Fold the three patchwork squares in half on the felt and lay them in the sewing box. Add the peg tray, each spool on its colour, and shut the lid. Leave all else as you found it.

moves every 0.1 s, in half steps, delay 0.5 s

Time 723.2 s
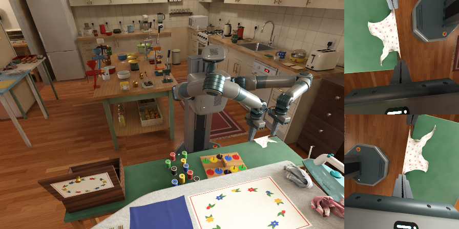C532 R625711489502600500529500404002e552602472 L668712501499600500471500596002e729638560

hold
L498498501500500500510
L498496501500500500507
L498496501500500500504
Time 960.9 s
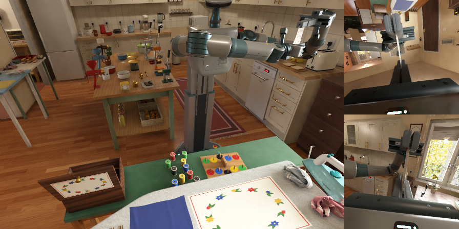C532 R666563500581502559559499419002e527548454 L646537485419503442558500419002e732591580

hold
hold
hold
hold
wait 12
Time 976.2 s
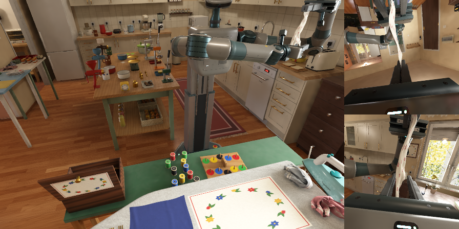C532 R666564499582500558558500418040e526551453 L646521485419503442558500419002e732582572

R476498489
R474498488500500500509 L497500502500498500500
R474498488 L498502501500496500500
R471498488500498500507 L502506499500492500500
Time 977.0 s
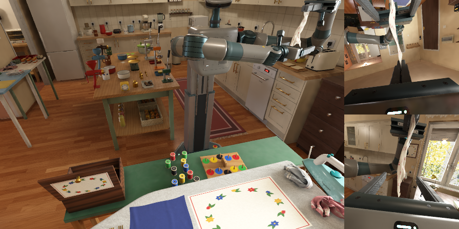C532 R662564496582500558558500418109e523551453 L646521485419503441559500419002e732582572

R476500492 L507516496499482498500e506456565
R482500495e494504499 L506512498500486500500e502458556
R485500495500500500500e496494500 L505508497500488500500e499458548
R487500494e498494501 L503508498500490500500e499458543
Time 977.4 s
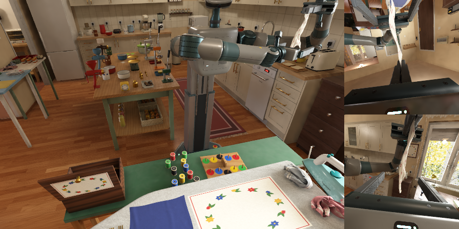C532 R658564494581500558558500419121e519551453 L648524484423502436564500423002e733580577

R488500496e498496501 L506508498500490500500e498460542
R489500498 L504506500500492500500e496468535
Le496474524
hold
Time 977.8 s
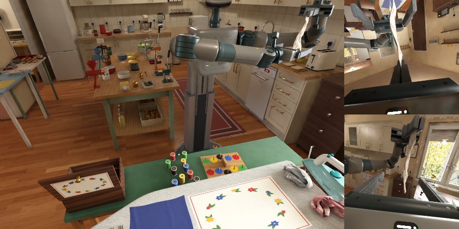C532 R654565492581500558558499419125e515551452 L649527482430503428572499430002e734574588

Le498486508
hold
Le497484507
hold
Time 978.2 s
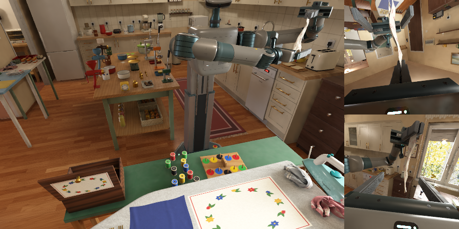C532 R653565491581500558558499419125e513550452 L650528482434503425575499434002e733567595

hold
Le498488504
hold
Le498484508
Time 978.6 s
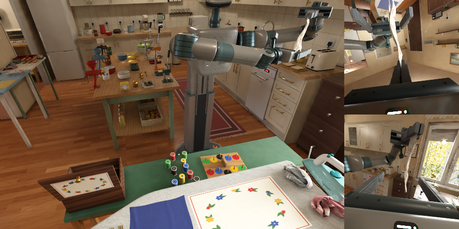C532 R653565491581500558558499419125e513550452 L651528482434503425575499434002e733565598

hold
Le498484508
hold
Le497484507
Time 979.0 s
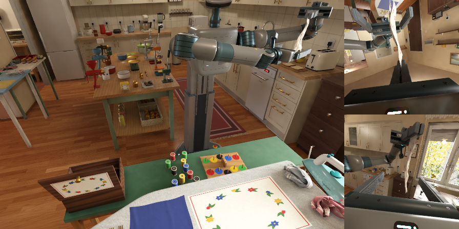C532 R653565491581500558558499419125e513550452 L651528482434503425575499434002e733563599

hold
Le497484507
hold
Le498484508
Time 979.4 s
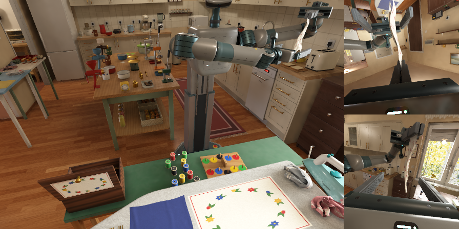C532 R653565491581500558558499419125e513550452 L651528482434503425575499434002e732561600

hold
Le496482505
hold
R494498502 L498500501500496500500e496484509
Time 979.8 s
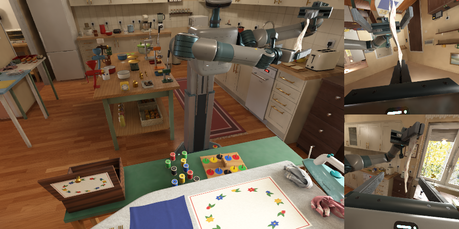C532 R653565491581500558558499419125e513550452 L651528482434503425575499434002e732559601

R486498497 L503508498500488500500e497490514
R481500496 L507512496499482498500e496490517
R480500494 L507512496499484498500e495484518
R481500496 L503506498e495482515
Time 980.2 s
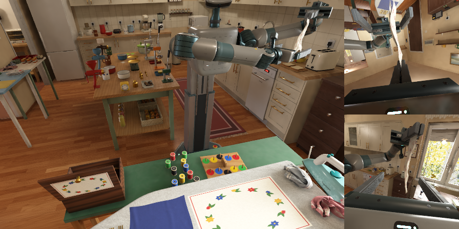C532 R653565491581500558558499419125e513550452 L651528482434503425575499434002e732557603

hold
L498500501500498500500
R496498500
hold
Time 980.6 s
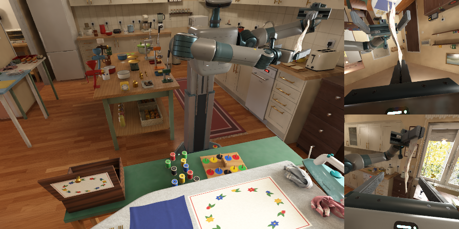C532 R651565490581500558558499419125e512550452 L652530481439503421579499439002e731555605

hold
hold
hold
hold
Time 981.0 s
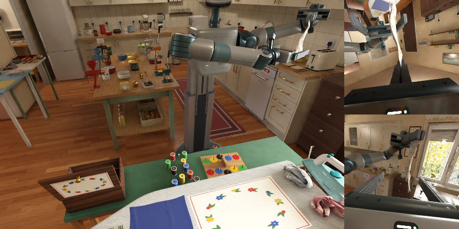C532 R650565490581500558558499419125e510550452 L653531480441503419581499441002e730553607

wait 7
R493500500
R488500496498500504494 L496498505500502500500
R478502488496500505500 L494500506500504500500
R470504483494500509494 L493500504500506500500
R463508476491500513500 L493502504500508500500
R457508473490500514493 L493504504500510500500e506520484
R455510470489500516500 L493506504500510500500
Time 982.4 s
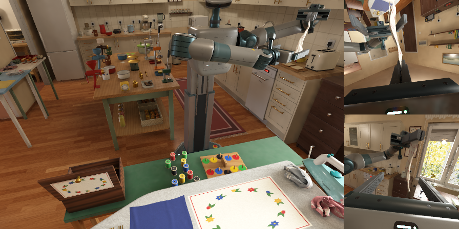C532 R650565489581500558558499419125e510550452 L653531480441502419581499441002e730553607

R452512469487500517495 L494506506500512500500
R451512472487500517500 L494506506500512500500
R452514473486500519496e483440525 L494506506500512500500
R453516478486500519500e488440526 L493508504498512501500
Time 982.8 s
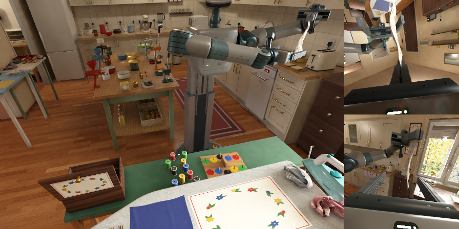C532 R646566487581505558558500419112e507546453 L652531480439503421579499439002e731554606

R455516481487500520497 L492510503498512501500
R455520481485500521500 L494516502500512500500e504512483
R453524482485500521497 L494518499500512500500e504514481
R453528482482500523500 L495524496500512500500e503510479
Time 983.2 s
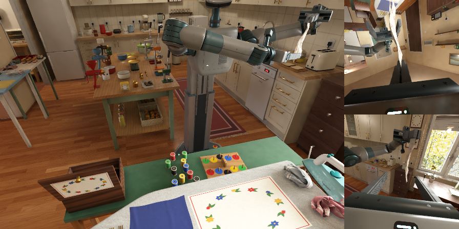C532 R639568481580516557558500419100e502537456 L652532481434503425575499434002e731557604

R452530483483500525500 L496524493500514500500e503504479
R455530486483500525500 L496524493500512500500e503508475
R459528488485500521500 L496522493500512500500e504516473
R462526489485500521495 L496524493500510500500e506524475
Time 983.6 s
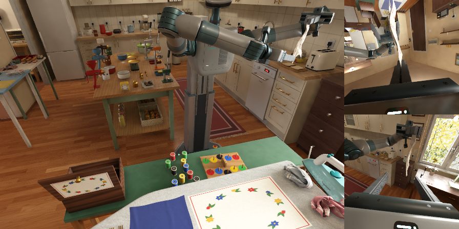C532 R632572478578529556558500419093e500527461 L651534481429502429571499429002e732559603

R465526489487500520500e510470520 L497524492498510501500e505528471
R465526489485498521500e510476515 L497524492498510501500e505530471
R466528488485498521497e508482512 L497526492500510500500e504532469
R464532488483500522500e510482512 L497528492500512500500e503536467
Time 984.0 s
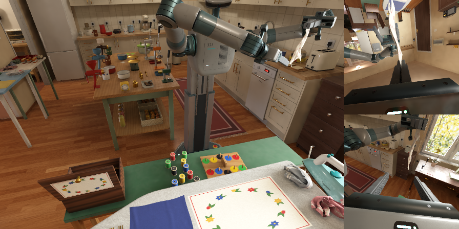C532 R625577474573544552558500419090e499518466 L651538480424502435565499424002e732561600

R463534486481500526500e513480513 L498532489500512500500e504538465
R464534485479500527500e516478514 L498534489500514500500e502540463
R467534485480500529494e525478513 L498534489501514502500e501540461
R470536483479500530500e532480513 L498536489501514502500e499540461
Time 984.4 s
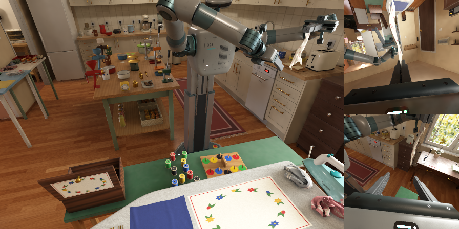C532 R619581472567556548558500419085e499512470 L651543478421502439561499420002e733565596

R472538482477500531497e539478513 L500538488501514502500e498542459
R474540478475500532500e547478515 L500542488498516501500e497542457
R474542478475500535496e556478517 L500546486498518501500e496542453
R475544476474500538500e565478516 L500548486500518500500e495544451
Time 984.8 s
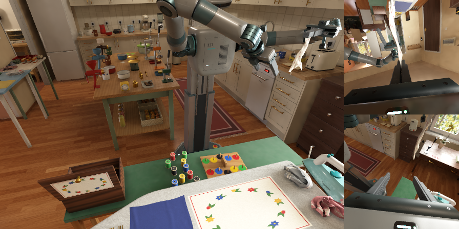C532 R614587469559569542558500419082e500509472 L652548476417502445555499417002e734571591

R474544474473500539496e570482517 L500548486500518500500
R476542473473500539500e572486516 L500550486500516500500
R476540473473500536500e572492513 L500548486500516500500e489546450
R478536473475500535500e569496511 L499544487500516500500e487550449
